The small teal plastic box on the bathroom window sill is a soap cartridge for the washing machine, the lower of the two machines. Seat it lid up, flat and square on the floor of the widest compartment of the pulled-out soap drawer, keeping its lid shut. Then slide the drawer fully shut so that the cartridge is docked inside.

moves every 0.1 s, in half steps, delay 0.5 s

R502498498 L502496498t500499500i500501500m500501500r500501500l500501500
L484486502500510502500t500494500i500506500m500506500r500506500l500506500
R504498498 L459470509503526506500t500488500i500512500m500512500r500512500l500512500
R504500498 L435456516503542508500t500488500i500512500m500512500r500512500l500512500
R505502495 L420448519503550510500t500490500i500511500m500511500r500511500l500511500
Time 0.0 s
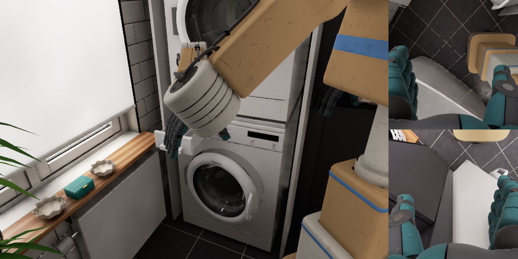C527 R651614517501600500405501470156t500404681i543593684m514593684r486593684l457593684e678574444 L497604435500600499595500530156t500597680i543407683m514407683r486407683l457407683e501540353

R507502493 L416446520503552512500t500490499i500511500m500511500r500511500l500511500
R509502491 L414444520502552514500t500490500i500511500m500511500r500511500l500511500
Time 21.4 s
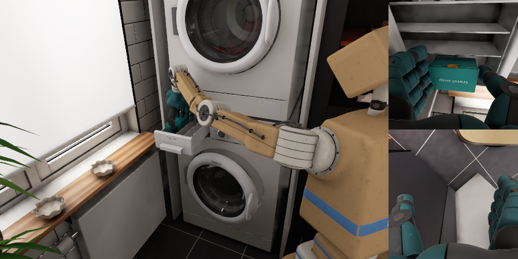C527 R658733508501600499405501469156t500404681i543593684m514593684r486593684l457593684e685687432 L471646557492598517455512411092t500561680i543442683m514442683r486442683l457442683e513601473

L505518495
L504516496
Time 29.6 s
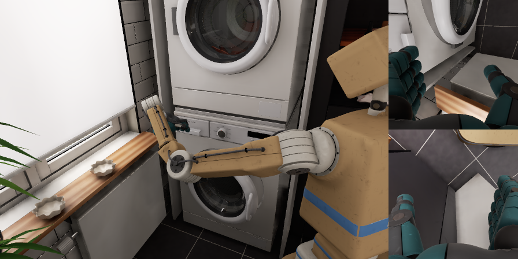C527 R658733508501600499405501469156t500404681i543593684m514593684r486593684l457593684e685687432 L466658531522587545462550422124t500576680i543426683m514426683r486426683l457426683e487629432

R500498500
hold
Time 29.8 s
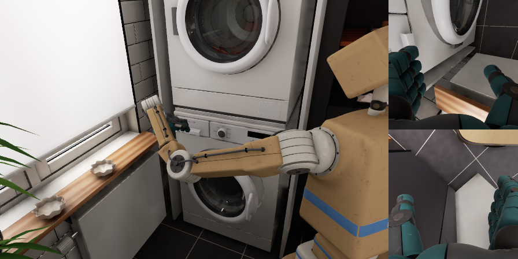C527 R658733508501600499405501469156t500404681i543593684m514593684r486593684l457593684e685687432 L466658531522587545462550422124t500576680i543426683m514426683r486426683l457426683e487629432

hold
hold
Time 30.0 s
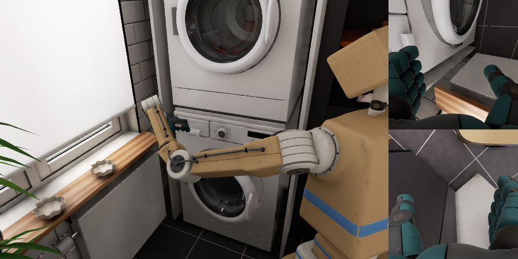C527 R658733508501600499405501469156t500404681i543593684m514593684r486593684l457593684e685687432 L466658531522587545462550422124t500576680i543426683m514426683r486426683l457426683e487629432

hold
hold
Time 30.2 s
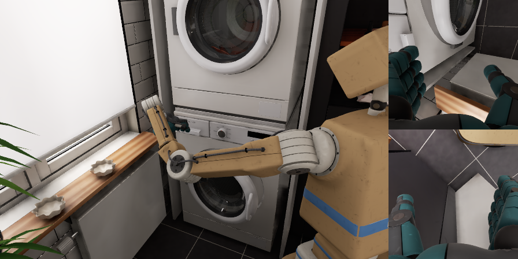C527 R658733508501600499405501469156t500404681i543593684m514593684r486593684l457593684e685687432 L466658531522587545462550422124t500576680i543426683m514426683r486426683l457426683e487629432

hold
hold
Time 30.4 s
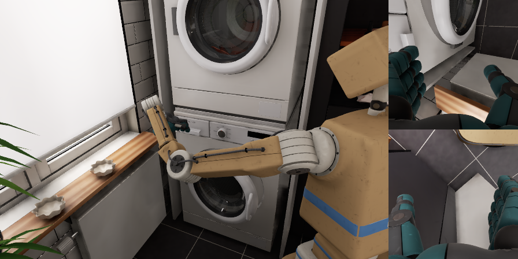C527 R658733508501600499405501469156t500404681i543593684m514593684r486593684l457593684e685687433 L466658531522587545462550422124t500576680i543426683m514426683r486426683l457426683e487629432

hold
hold
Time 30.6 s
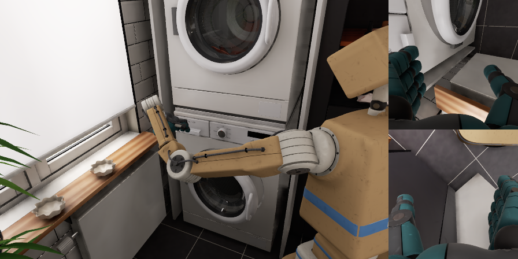C527 R658733508501600499405501469156t500404681i543593684m514593684r486593684l457593684e685687433 L466658531522587545462550422124t500576680i543426683m514426683r486426683l457426683e487629432

hold
hold
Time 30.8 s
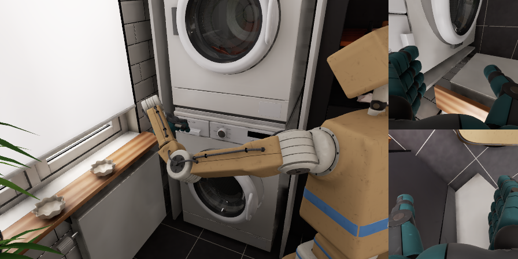C527 R658733508501600499405501469156t500404681i543593684m514593684r486593684l457593684e685687433 L466658531522587545462550422124t500576680i543426683m514426683r486426683l457426683e487629432

done
